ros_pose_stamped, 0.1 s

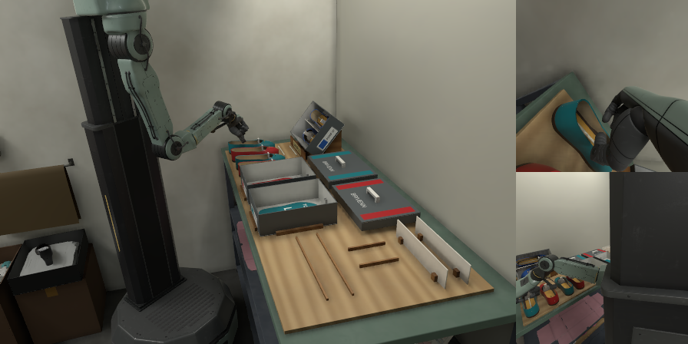R 6 576 72, 29 40 -87, -74 67 6, 11, tips 22 35 129, 23 80 131, 8 52 89, -13 49 79. Base. Camera 1367 -787 767, -62 66 -41, 75 66 -7
pose: {position: {x: 0.0059, y: 0.5764, z: 0.0716}, orientation: {x: -0.386, y: 0.887, z: 0.129, w: 0.219}}
gripper: {position: 0.0115}
thumb: {thumb_x: 0.0222, thumb_y: 0.0353, thumb_z: 0.1287}
index: {index_x: 0.0230, index_y: 0.0797, index_z: 0.1306}
middle: {middle_x: 0.0082, middle_y: 0.0520, middle_z: 0.0886}
ring: {ring_x: -0.0134, ring_y: 0.0487, ring_z: 0.0788}
base: {forward: 0.0000, left: 0.0000, turn_left: 0.000}

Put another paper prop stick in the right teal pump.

pose: {position: {x: 0.0059, y: 0.5767, z: 0.0714}, orientation: {x: -0.386, y: 0.887, z: 0.129, w: 0.219}}
gripper: {position: 0.0108}
thumb: {thumb_x: 0.0223, thumb_y: 0.0354, thumb_z: 0.1286}
index: {index_x: 0.0232, index_y: 0.0777, index_z: 0.1306}
middle: {middle_x: 0.0082, middle_y: 0.0521, middle_z: 0.0879}
ring: {ring_x: -0.0134, ring_y: 0.0483, ring_z: 0.0787}
base: {forward: 0.0000, left: 0.0000, turn_left: 0.001}
